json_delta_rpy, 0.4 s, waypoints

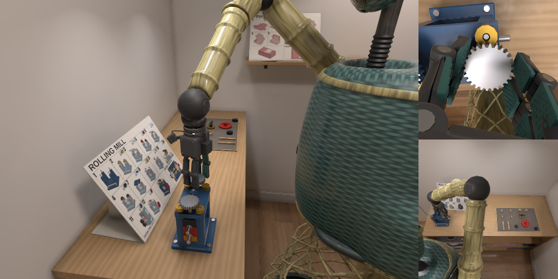R 432 277 192, 0 1 -100, 8 -100 -1, 49. Base. Camera 43 771 624, 51 -74 -44, -83 -56 -1

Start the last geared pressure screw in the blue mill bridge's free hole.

{"arm": {"position": {"x": -0.1, "y": 1.0, "z": 1.0}, "rotation": {"roll": -0.5, "pitch": -0.1, "yaw": -46.2}, "grip": 0.35}}
